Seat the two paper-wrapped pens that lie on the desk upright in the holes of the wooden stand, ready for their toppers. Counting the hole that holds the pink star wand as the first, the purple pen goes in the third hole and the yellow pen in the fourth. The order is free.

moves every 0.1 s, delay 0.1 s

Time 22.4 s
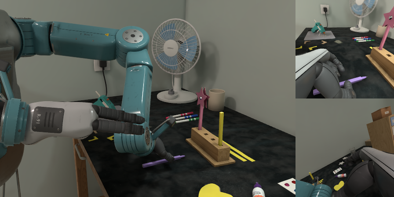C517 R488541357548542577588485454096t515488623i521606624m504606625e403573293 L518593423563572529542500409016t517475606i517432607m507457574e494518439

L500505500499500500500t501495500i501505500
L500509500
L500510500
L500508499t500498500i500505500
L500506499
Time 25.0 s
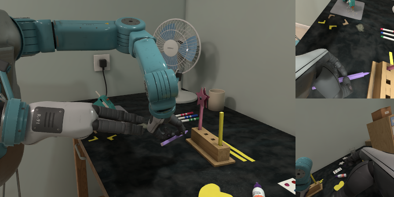C517 R488541357548542577588485454096t515488623i521606624m504606625e403573293 L526579425566570528574445462000t518465606i519446608m507456566e490510461

L516481505469470486500
L516483505469470486500t501495498m500500498
L516485505469470486500e478499535
L516488505468470486500
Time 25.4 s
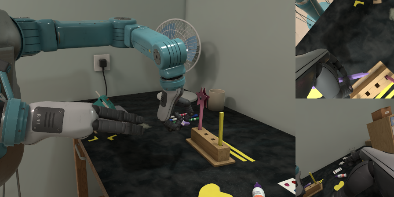C517 R488541357548542577588485454096t515488623i521606624m504606625e403573293 L533570427568569527563427526000t517465606i519446608m507456564e483509477

L516491504468470486500
L515493504468470486500t500494498i501507497
L515495505467471486500
L516498505468472486500
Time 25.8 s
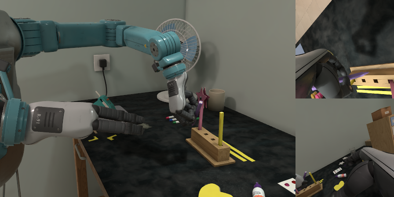C517 R488541357548542577588485454096t515488623i521606624m504606625e404574293 L540566428570567526525443579000t518465606i519446608m507455563e473511490

L516499505469473487500
L516502504473477489500
L517504504477481491500
L515505504484487493500e497513501
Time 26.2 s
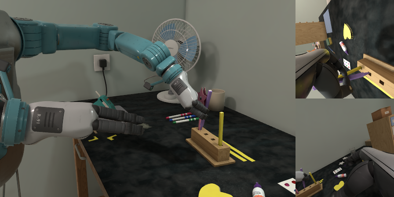C517 R488541357548542577588485454096t515488623i521606624m504606625e404574293 L547564431571565525481484597000t517466607i519447609m507455563e465514496

L513505503490492495500e497522499
L510505503494495497500t501494497i501505497e496525499
L508504504496496498500t501495497i501504497e497518499
L506502503t501497498i501503498e499510499
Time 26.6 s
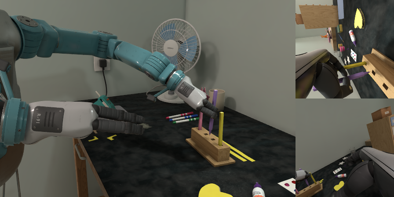C517 R488541357548542577588485454096t515488623i521606624m504606625e403573293 L553566432573565524467503594000t517466607i519447608m507455563e464522496

L503500501499499499500m500500502
hold
Lm500500503
hold
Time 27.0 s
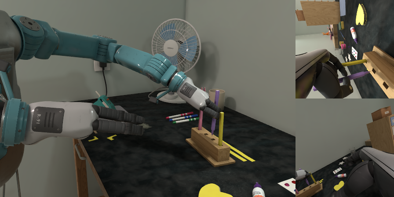C517 R488541357548542577588485454096t515488623i521606624m504606625e404574293 L555567433573564524465505593000t518466607i519447608m507455565e464525496

L500501499
L500503499501500498500e498509499
L499506499501500496500e495515499
L499509500501500496500e495516499
L500509500e497513498
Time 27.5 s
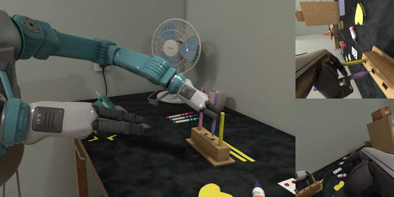C517 R488541357548542577588485454096t515488623i521606624m504606625e403573293 L554568433575562524465505593000t518466607i519447608m507455566e463528496

L500511500e498511498
L500511500500500499500
L500511500
L500511500
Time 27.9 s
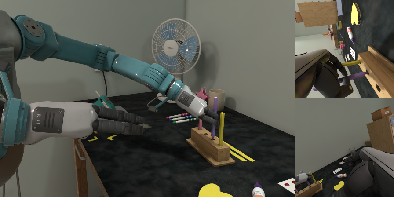C517 R488541357548542577588485454096t515488623i521606624m504606625e404574293 L554572433576560525465506594000t518466607i519447608m507455566e461533495

L500511500
L500511500e497511497
L500510500e497512497
L500509500e497510497
